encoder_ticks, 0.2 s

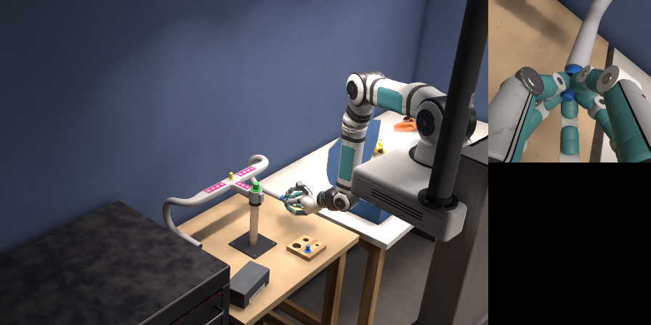R joints 19 92 90 -27 -67 107, 644 -93 79, 90 13 -41, 1 -96 -28, 8, tips 0 -12 147, 12 -4 145, 7 9 146, -7 10 146, -13 -5 146. Torso joints 970. Base. Camera -636 1321 1251, 65 -60 -47, -66 -75 4
2269,3092,3071,1737,1284,3267,8,0,-12,147,12,-4,145,7,9,146,-7,10,146,-13,-5,146,970,0,0,2048

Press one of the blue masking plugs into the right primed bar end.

2266,3092,3065,1739,1288,3270,0,1,1,139,-4,2,134,-2,-6,135,3,-6,135,3,0,137,970,0,0,2048
